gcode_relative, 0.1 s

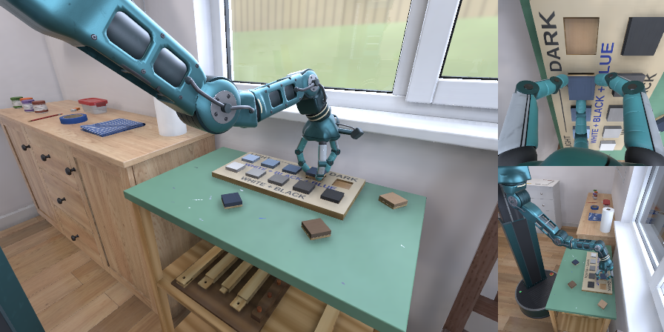R 598 282 798, 0 -1 -100, -98 -21 0, 47, tips 0 -32 153, 29 17 153, -26 15 152. Base. Camera 275 -314 1107, 19 89 -41, 98 -22 -1

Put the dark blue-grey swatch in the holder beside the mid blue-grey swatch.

G91 G1 X0.1 Y-0.4 Z-1.8 A0.0 B0.0 C0.0 S31.9
